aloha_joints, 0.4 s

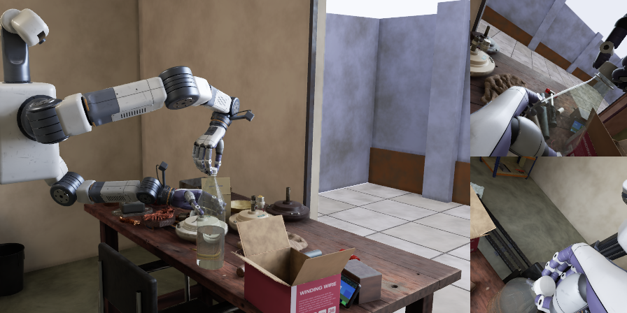R joints 107 24 -122 64 -56 112 13, 559 -250 338, 0 -1 -100, -94 -34 1, 27, tips 15 23 125, 21 65 125, 5 65 125, -12 60 122, -28 63 109. L joints 29 -3 -57 79 -13 -26 116, 561 -242 206, 16 -94 -29, -99 -17 0, 83, tips 12 1 125, 20 -99 126, 3 -94 127, -14 -96 122, -28 -95 107. Torso joints 779. Base. Camera -318 -1505 661, 60 78 -18, 79 -61 1
[0.504, -0.046, -0.995, 1.381, -0.229, -0.447, 2.028, 0.86, 0.012, 0.001, 0.125, 0.020, -0.099, 0.126, 0.003, -0.094, 0.127, -0.014, -0.096, 0.122, -0.028, -0.095, 0.107, 1.872, 0.418, -2.136, 1.109, -0.985, 1.961, 0.222, 0.28, 0.015, 0.023, 0.125, 0.021, 0.065, 0.125, 0.005, 0.065, 0.125, -0.012, 0.060, 0.122, -0.028, 0.063, 0.109, 0.779, 0.000, 0.000, 0.000]

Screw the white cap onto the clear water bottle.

[0.508, -0.039, -0.999, 1.397, -0.216, -0.463, 2.027, 0.71, 0.022, -0.024, 0.127, 0.021, -0.089, 0.129, 0.004, -0.085, 0.127, -0.014, -0.092, 0.123, -0.028, -0.095, 0.107, 1.908, 0.424, -2.133, 1.263, -1.163, 1.940, -0.046, 0.52, 0.015, 0.013, 0.124, 0.021, 0.078, 0.125, 0.005, 0.077, 0.124, -0.012, 0.074, 0.122, -0.028, 0.080, 0.109, 0.779, 0.000, 0.000, 0.000]
